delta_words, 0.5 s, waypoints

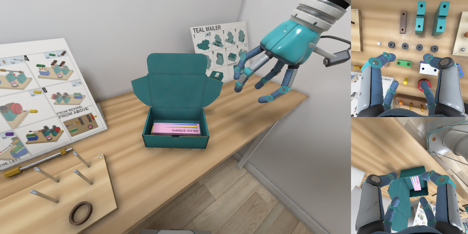R 179 152 270, -29 95 12, -85 -20 -49, 69, tips 0 -41 123, 41 0 123, 0 41 123, -41 0 123. L -615 219 -43, 24 96 -12, -14 -9 -99, 77, tips 0 45 123, 45 0 123, 0 -45 123, -45 0 123. Base. Head 1 43. Camera 1169, 0 69 73, 100 0 0

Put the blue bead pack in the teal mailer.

R right 0 open 1t500499500i500500500m500500500r499500500 L left 110 down 40 near 60 tipaway 6 cw 12 tipleft 10 open 1t500500500i501500500m500499500 B500500500 E500500
